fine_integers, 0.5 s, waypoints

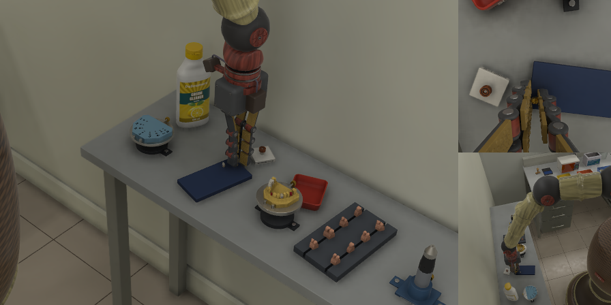R 513 -377 32, 0 0 -100, -90 44 0, 8. Camera -582 -682 947, 75 22 -63, 32 -95 5
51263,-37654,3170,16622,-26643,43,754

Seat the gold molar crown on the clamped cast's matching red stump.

51019,-37447,3904,16622,-26649,65,495
